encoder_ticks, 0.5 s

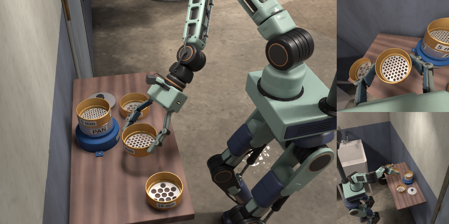R joints 67 53 76 140 -138 28 -92, 519 82 945, 65 34 -68, 46 -89 0, 104. Torso joints 348. Camera 628 863 1748, -18 -72 -67, -97 25 0
2808,2652,2910,3642,475,2366,1003,104,348

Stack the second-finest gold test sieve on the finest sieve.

2862,2392,2937,3541,754,2192,964,94,349
